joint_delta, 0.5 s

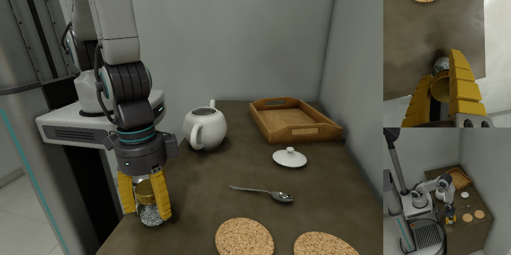R joints 41 44 136 -3 -41, 290 -201 39, 4 -3 -100, 0 -100 3, 62. Torso joints 492. Camera 492 -483 346, -32 86 -40, 95 31 -8

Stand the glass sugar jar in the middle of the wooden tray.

R499371509618501490
